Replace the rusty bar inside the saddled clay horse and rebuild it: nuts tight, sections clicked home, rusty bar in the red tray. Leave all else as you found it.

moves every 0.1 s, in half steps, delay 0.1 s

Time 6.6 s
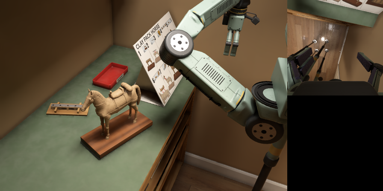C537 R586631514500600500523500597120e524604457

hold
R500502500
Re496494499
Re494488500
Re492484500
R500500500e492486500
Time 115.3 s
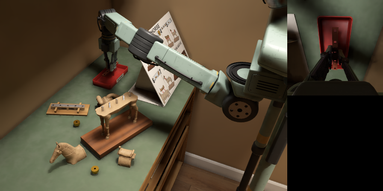C537 R460678551500600500408500539015e500608470

R498498501e518474516
hold
hold
hold
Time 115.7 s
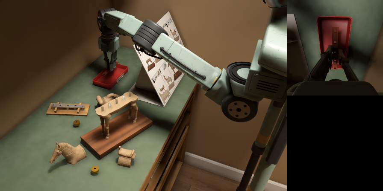C537 R460678551500600500408500539015e504602473

R502504499
R502508499
R500506500
hold
hold
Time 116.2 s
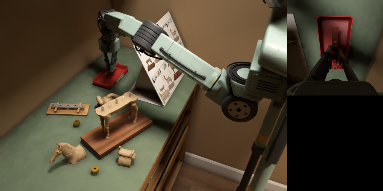C537 R460679551500600500408500539015e504603473

hold
hold
R501516497e489516492
R505534496498502501500e482528486
R503542496e481532489
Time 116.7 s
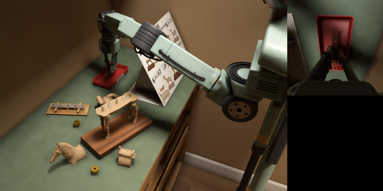C537 R460681550500600500408500539015e503604472

R502538499e484530490
R501528497e487526491
R499520498e491518495
Re496508497
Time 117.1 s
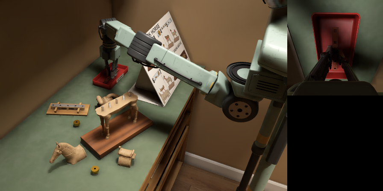C537 R460688550500600500408500540015e499611470

R500502500
hold
hold
R500500500500500500514
R500500500500500500512
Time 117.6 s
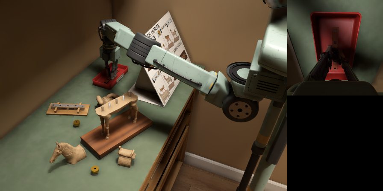C537 R460689550500600500408500540015e499612470

hold
hold
hold
hold
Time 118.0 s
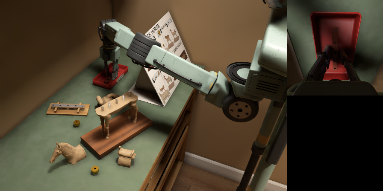C537 R460689550500600500408500540028e499612470

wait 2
R500474500
R500450500500502500500
R497448495500512500500
R491464486500522500500
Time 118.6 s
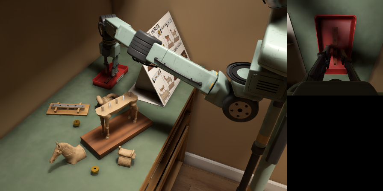C537 R460682550500600500409500542028e499609469

R481472469500532500500e491496471
R470476450500536500503
R459482431500536500500
R451488419500538500500
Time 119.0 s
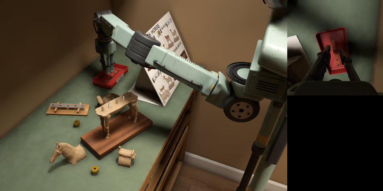C537 R455676541499600500422499562029e498607463

R447494412499538498500
R445498407499536498500
R442502406500534500500
R441504404500534500500
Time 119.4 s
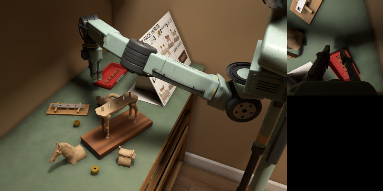C537 R443675522500600500442500582031e495607449

R441506404500534500500
R443508408500534500500e496508455
R446508408500536500500
R449506416498538501500
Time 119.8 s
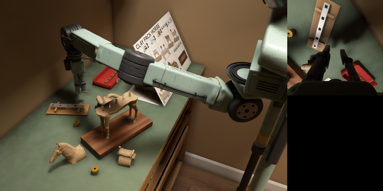C537 R430676501500600501466499594031e493610437

R459508431498538501500
R468508447500538500500
R480504467500532500500
R490502485498522501500
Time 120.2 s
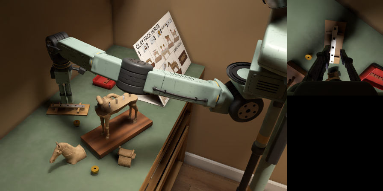C537 R421678487500600501494499600031e492613431

R496500495498512501500
R499500498
hold
R500500500500500500500
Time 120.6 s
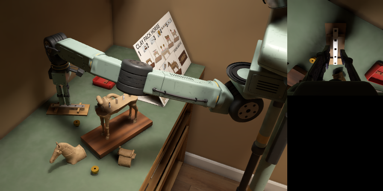C537 R420678486500600500502500600031e492614430

hold
hold
R501518502
R501534502500500500497
R501536502
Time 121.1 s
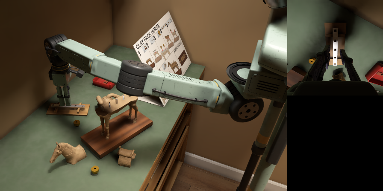C537 R421680486500600500502500600031e492615430

R500524500
R500512500
R500504500
hold
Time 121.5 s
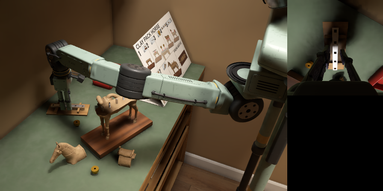C537 R420685486500600500502500600028e491617430

R500500500500500500482
hold
hold
hold
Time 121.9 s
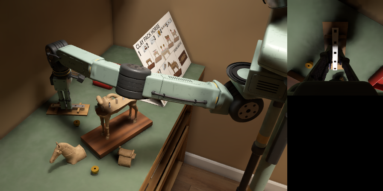C537 R421685486500600500502500600016e491617430

hold
hold
hold
hold
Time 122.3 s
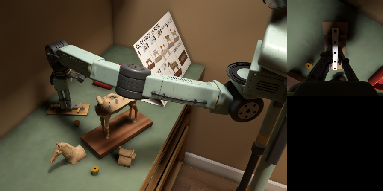C537 R421685486500600500502500600016e491617430

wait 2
R502474499500496500500
R505448497500490500500
R521424488500482500500
R538412478500476500500
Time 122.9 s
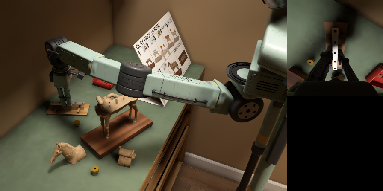C537 R421680486500600500498500600016e492614429

R554412465499474498500e529448440
R567424459501474497500e526474424
R575432453501474497500e528490414
R579440452498476496500e531498417
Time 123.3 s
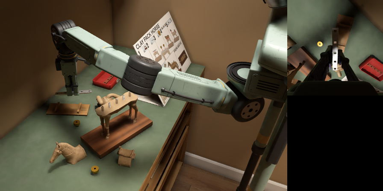C537 R432661479499600500479499598016e498604416

R582444450498476496500e536494421
R584452449501476497500
R587458446501476497500e549486426
R589464445498474496500e548498429
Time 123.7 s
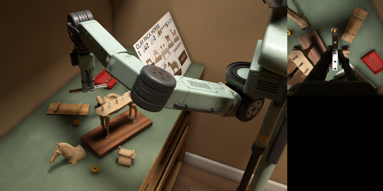C537 R450649468499600500462499592016e506601398

R591470444498470496500e555494430
R588478447501468497500
R569492459501470497500
R548504471498472496500
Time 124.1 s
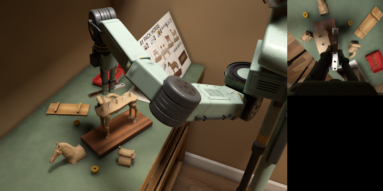C537 R469642456499600500443499582016e518599382

R524514486498480496500
R509520496501490497500
R502514499502496499500
hold
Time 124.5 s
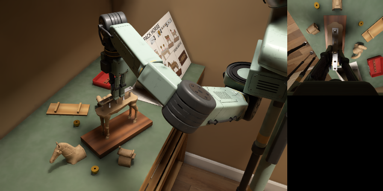C537 R476645452500600500431500572016e524599377

hold
hold
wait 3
R499508498
R499514498
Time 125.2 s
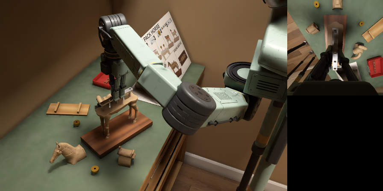C537 R476645452500600500431500572016e524599377

R500516500
R500512500
R500506500
hold
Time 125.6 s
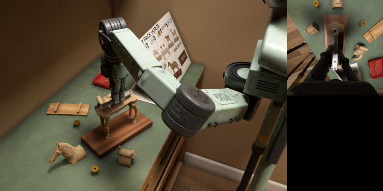C537 R476648452500600500431500572016e523600376

hold
R500510500
R500518500
R500518500
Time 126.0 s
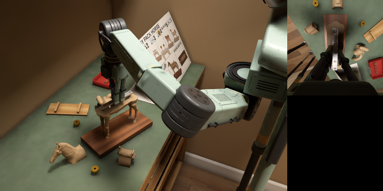C537 R476649452500600500431500572016e523601376

R500514500
hold
hold
R498502501500500500515
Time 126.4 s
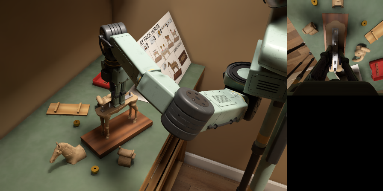C537 R476652452500600500431500572016e523602376

R498502501500500500512
hold
hold
hold
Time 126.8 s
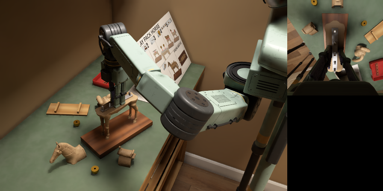C537 R475652452500600500431500572026e523602376

hold
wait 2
R501478497500486500500e499498503
R500454496500470500500e500494504
R497442488500440500500e510476506
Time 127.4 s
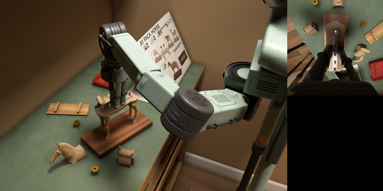C537 R475650452500600500428500569028e523602376

R493444481499414498503e512478503
R490456469500404500500e508498494
R487470458500400500500e514502487
R481486447499400498500e514510482
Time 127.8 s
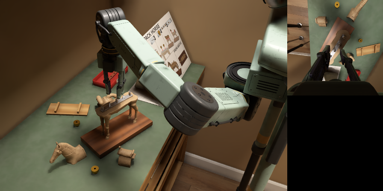C537 R474639447500600500402500518031e525599376

R481500441499398498500e521508479
R479514437498400501500e522514476
R478524431498398501500e523518474
R478538431500402500503
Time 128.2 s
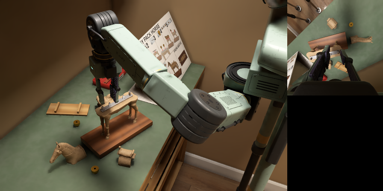C537 R470638435500600500418500443031e529601371

R476548432500400500500
R479560432498398501500
R479566437498400501500
R481578441500400500500e516528477
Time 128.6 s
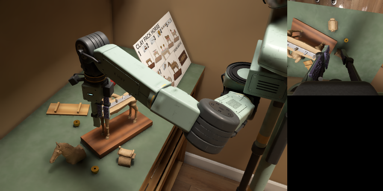C537 R465648420500600500479500402034e536602366

R484586448500400500500e506548475
R487594459498400501500e506542480
R491594471498406501503e504524489
R495580485498422501500e503518492
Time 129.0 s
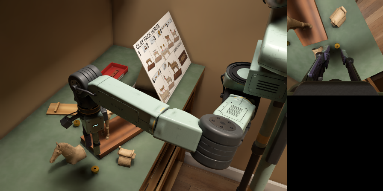C537 R461667408500600500553500415034e538610361

R498562492500442500500e500514496
R499532498500470500500
R499510498500490500503
R500500500501500502503
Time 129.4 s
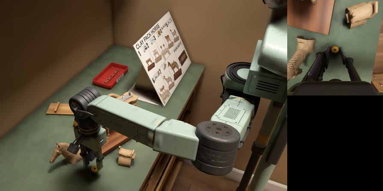C537 R460681406501600500585500447034e538613361

hold
R500500500500500500500
hold
hold
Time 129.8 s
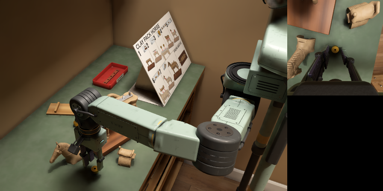C537 R460681406500600501585500447037e538613360

hold
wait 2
R500512500498500501497
R502526499498500501495
R503528501500500500500
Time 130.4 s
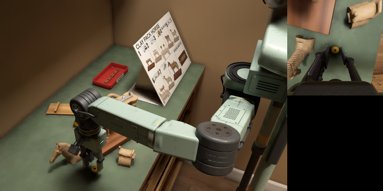C537 R460683406500600500585500447035e538613360

R501522502
R500512500
hold
hold
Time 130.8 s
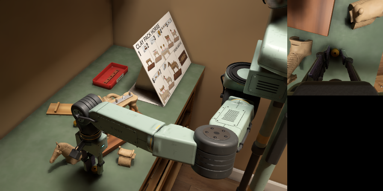C537 R460687406500600500585500447032e537615360

R500500500500500500484
hold
hold
hold
hold
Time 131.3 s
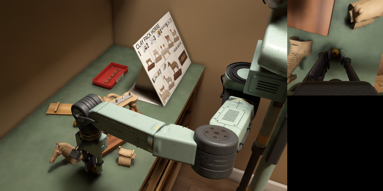C537 R460687406500600500585500447024e537615360

hold
hold
R500500500500500500490
hold
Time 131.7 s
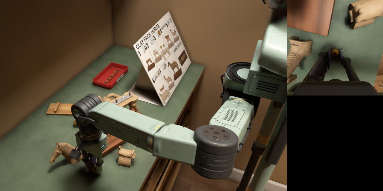C537 R460687406500600500585500447023e537615360

hold
hold
hold
R500472500500496500500
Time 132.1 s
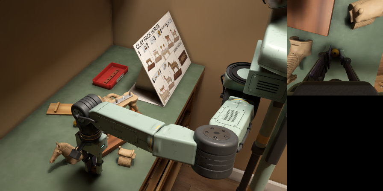C537 R460687406500600500585500447023e537615360

R502440504500492500500
R503414512500488500500
R504402522500484500500e499470512
R508400536500480500500e490482511
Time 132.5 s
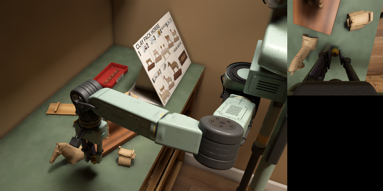C537 R461673407499600500588500453023e539609361

R510402549501478497500e487470519
R513412560501476497500e479470525
R515418573500476500500e470484525
R519428582500474500500e461498525
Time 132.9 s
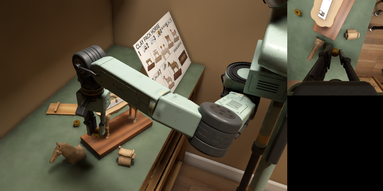C537 R463652419500600500595501469023e536604365

R521440585499474498500e461486534
R520454590499470498500e458486538
R519468586502468499500e460490537
R514488566502470499500e473490528
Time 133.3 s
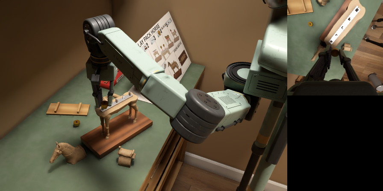C537 R468639438500600500600500491023e528601372

R510506544500474500500e484490518
R505516524500480500500
R502520508502490499500
R501514502502496499500
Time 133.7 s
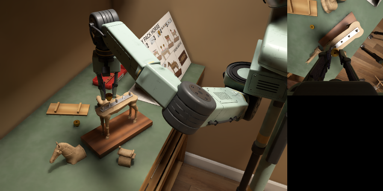C537 R470641447500600499600500508023e524599377

hold
hold
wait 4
R500502500500498500500
R500506500500496500500
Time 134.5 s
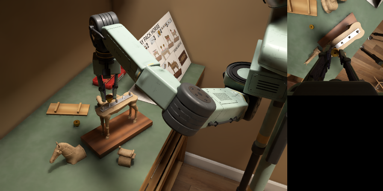C537 R470642447500600500600500509023e524600376

R500508500
R500508500500498500500
R500508500
R500508500
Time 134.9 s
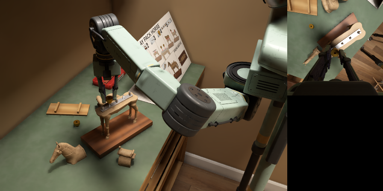C537 R470644447500600500599500511023e524600376

hold
hold
hold
R500504500
R500508500
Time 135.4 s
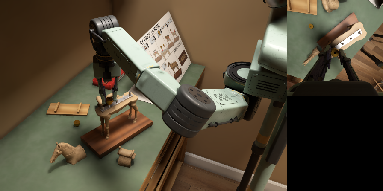C537 R470645447500600500599500511023e524600376

R500508500
R500506500500508500500
R500504500500550500500
R499502498500594500500
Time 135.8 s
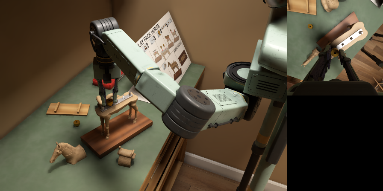C537 R470646447500600500600500509023e523601376

R499502498500616500500
R499502498501616502500
R499502498502616499500e494520496
R497502499502620499500e502498499
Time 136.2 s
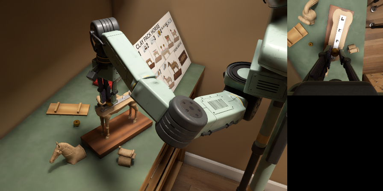C537 R470646447500600500577500436023e520609375

R497502499501618502500e502500499
R498502501501618502500e500502500
R498502501501616502500e499506498
R498502501501618502500e502496499
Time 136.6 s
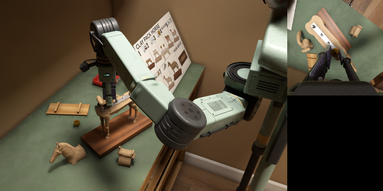C537 R470646446500600500497500400023e520609375

R496502502502618499500e499504498
R496502502502618499500e500500500
R499502503502620499500e497508499
R499502503502618499500e500500500
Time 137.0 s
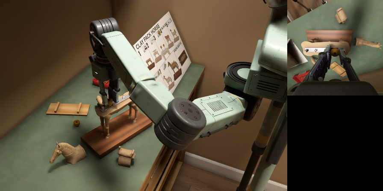C537 R470646446500600500420500440023e520609375

R499502503502618499500e500502500
R499502503502616499500e502498499
R500502504502616499500e497506499
R502502504500618500500e500500500
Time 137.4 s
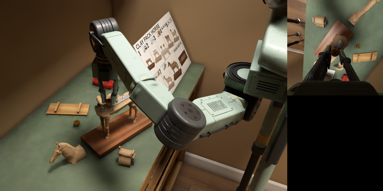C537 R470646446500600500403500525023e520609375

R502502504500618500500e502496499
R501502502502618499500e500500500
R501502502502620499500e500502500
R501502502502620499500e501504497
